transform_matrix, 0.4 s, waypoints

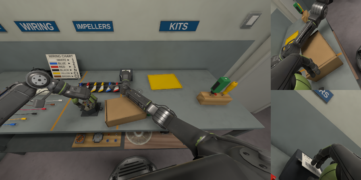R 738 -61 79, 71 -14 -69, 68 -13 72, 26, tips 15 26 124, 23 67 125, 7 68 125, -10 40 66, -21 39 60. L 426 179 155, 0 1 -100, -5 100 1, 32, tips 15 -23 124, 24 -70 125, 6 -71 125, -10 -40 66, -21 -39 60. Base. Head -12 46. Camera 102 -15 568, 68 -14 -72, -21 -98 0
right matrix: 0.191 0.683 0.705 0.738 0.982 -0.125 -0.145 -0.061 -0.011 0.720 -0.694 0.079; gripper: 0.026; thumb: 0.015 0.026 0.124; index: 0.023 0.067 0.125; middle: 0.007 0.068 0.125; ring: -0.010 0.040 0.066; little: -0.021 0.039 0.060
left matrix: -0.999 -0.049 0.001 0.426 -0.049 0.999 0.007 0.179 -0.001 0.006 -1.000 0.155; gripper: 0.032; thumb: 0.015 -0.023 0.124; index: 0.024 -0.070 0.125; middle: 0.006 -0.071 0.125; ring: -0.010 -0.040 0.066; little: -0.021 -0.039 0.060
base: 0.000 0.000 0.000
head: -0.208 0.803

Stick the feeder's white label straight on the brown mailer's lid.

right matrix: 0.189 0.676 0.712 0.738 0.982 -0.124 -0.143 -0.060 -0.009 0.726 -0.687 0.080; gripper: 0.010; thumb: 0.015 0.034 0.125; index: 0.023 0.059 0.125; middle: 0.007 0.059 0.125; ring: -0.010 0.041 0.066; little: -0.021 0.038 0.060
left matrix: -0.999 -0.049 0.001 0.426 -0.049 0.999 0.007 0.179 -0.001 0.007 -1.000 0.155; little: -0.021 -0.039 0.059
base: 0.000 0.000 0.001
head: -0.205 0.803
